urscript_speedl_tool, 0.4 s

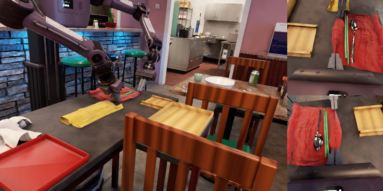R -100 356 950, 29 83 47, 86 -1 -51, 2. L 8 353 1109, -29 81 -50, -86 1 51, 2. Base. Camera 379, 3 33 94, 100 -8 0

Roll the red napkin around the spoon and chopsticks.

speedl(in_tool([0.014, -0.018, -0.021, -0.14, -0.02, -0.10]), a=5) # right
rq_move(248) # right
speedl(in_tool([0.017, 0.022, -0.021, 0.16, -0.04, 0.12]), a=5) # left
rq_move(249) # left
set_base([0.000, 0.000, 0.000])
